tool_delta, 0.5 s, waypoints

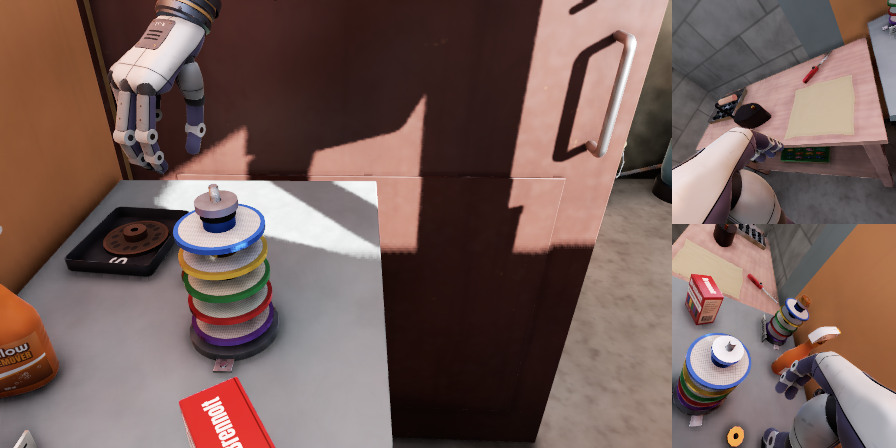R -185 221 524, -1 100 -2, -52 -3 -86, 40, tips 15 19 124, 24 74 125, 7 75 126, -10 41 65, -21 38 59. L 246 194 -19, 0 100 0, 85 0 53, 96, tips 15 12 123, 21 -106 124, 4 -106 125, -13 -107 122, -28 -104 102. Base. Camera 410, -1 52 85, 100 1 0

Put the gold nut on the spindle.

R488491635500499523499t500500500i500501500r500499501l500500500 L500500500
